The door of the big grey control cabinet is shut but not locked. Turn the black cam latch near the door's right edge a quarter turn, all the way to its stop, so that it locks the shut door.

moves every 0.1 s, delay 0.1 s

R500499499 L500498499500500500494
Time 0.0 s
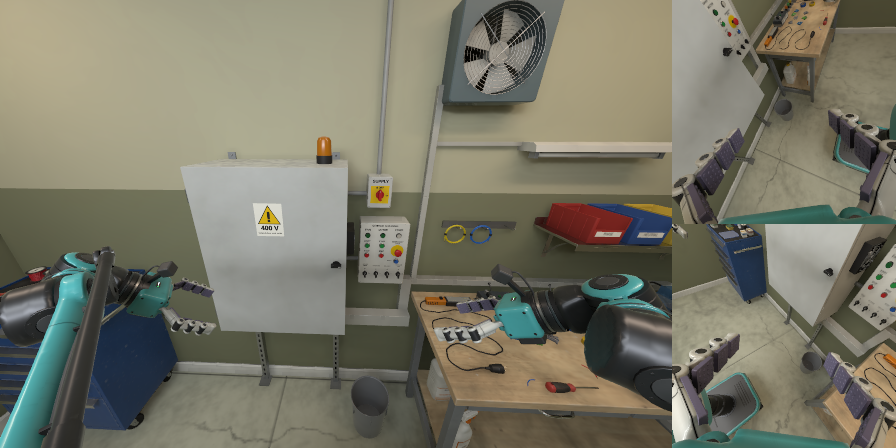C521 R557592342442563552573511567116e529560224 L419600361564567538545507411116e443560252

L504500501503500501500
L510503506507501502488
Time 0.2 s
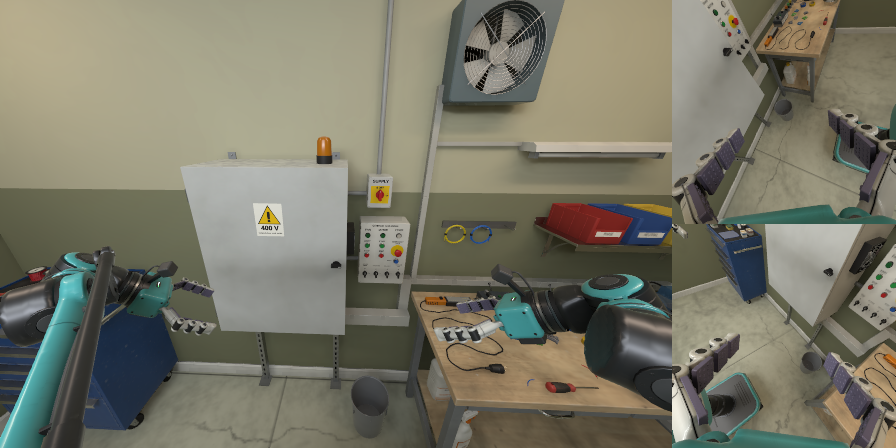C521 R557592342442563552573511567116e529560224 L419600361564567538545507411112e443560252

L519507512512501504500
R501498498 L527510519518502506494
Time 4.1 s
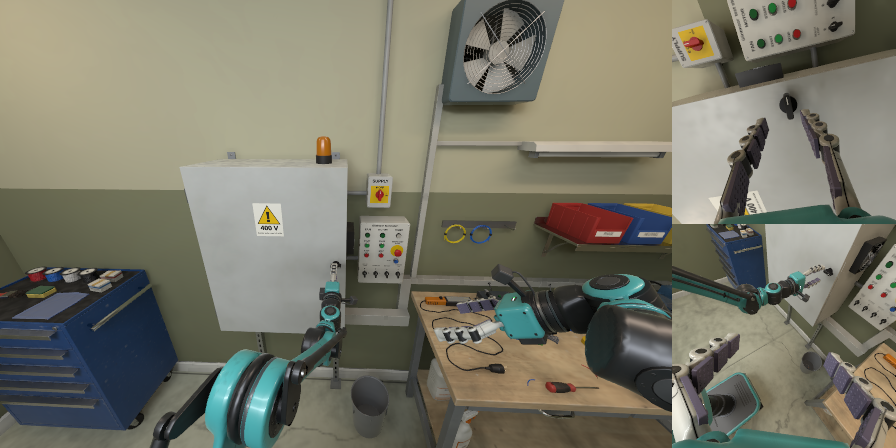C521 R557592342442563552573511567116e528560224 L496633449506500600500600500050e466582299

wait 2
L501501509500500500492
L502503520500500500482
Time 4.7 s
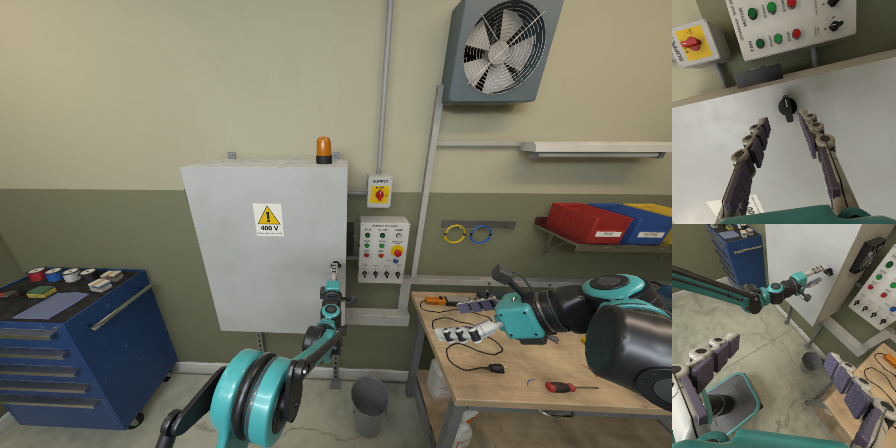C521 R557592342442563552573511567116e528560224 L497634453506500600500600500035e467584301

L502504532
L502501525
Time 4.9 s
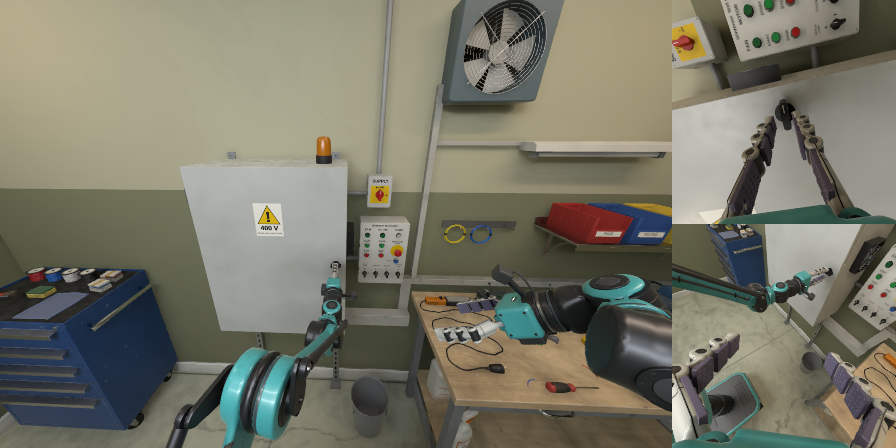C521 R557592342442563552573511567116e528560223 L497635459506500600500600500026e467588304

L501499515
hold
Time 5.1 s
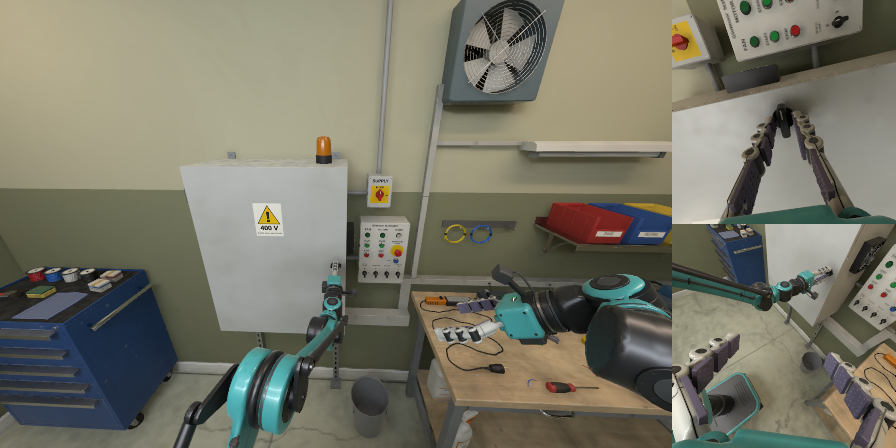C521 R557592342442563552573511567116e528560223 L498636463506500600500600500026e468591307

hold
L499498499500500500474
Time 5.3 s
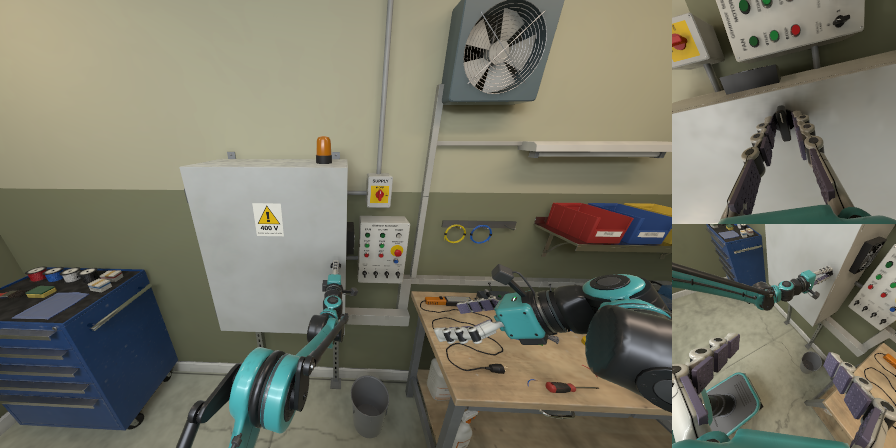C521 R557592342442563552573511567116e528561223 L498636464506500600500600500026e468592308

hold
hold
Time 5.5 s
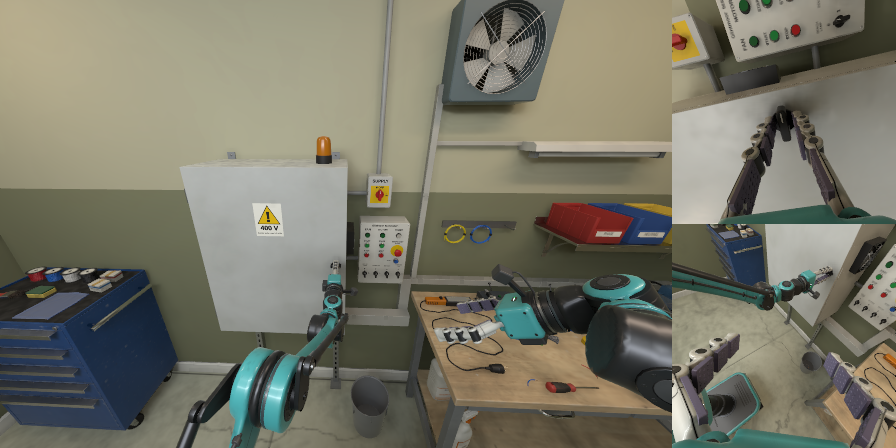C521 R557592342442563552573511567116e528561223 L498636464506500600500600500021e468592309

hold
L499499499500500498500
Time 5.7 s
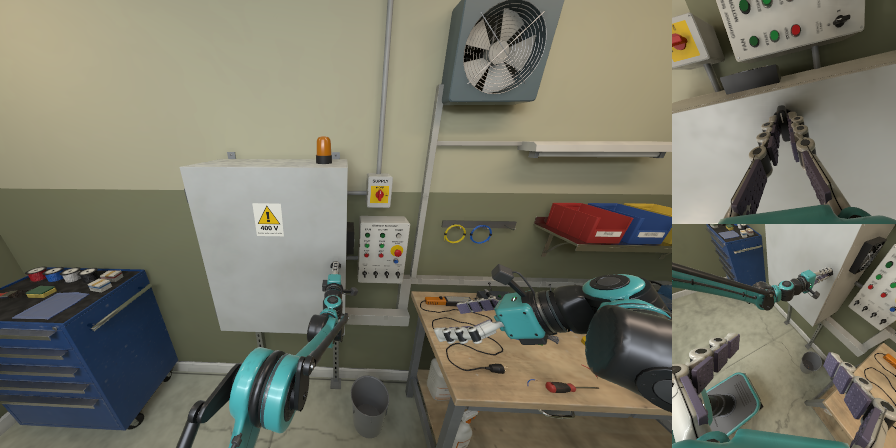C521 R557592342442563552573511567116e528560224 L498636464506500600500600500012e468592309

L499499500500500492500
L499499500500500483500
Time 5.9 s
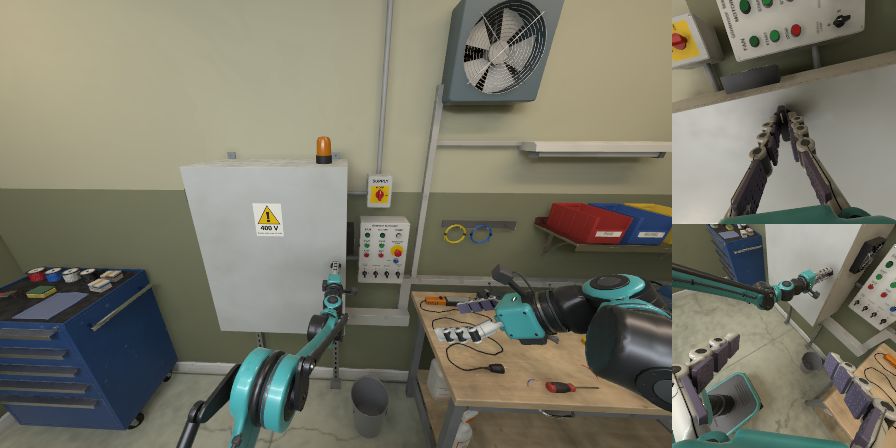C521 R557592342442563552573511567116e528560224 L498636464506500600501600500012e468592309

L499499500499500468500
L499499500498500454500
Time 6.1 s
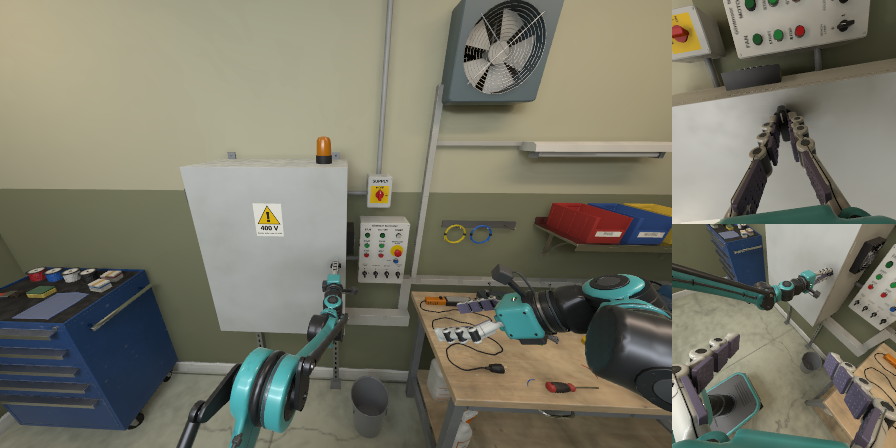C521 R557592342442563552573511567116e528560224 L498636464506500600510600500012e468592309

L499499500498500442500
L499499500497500434500
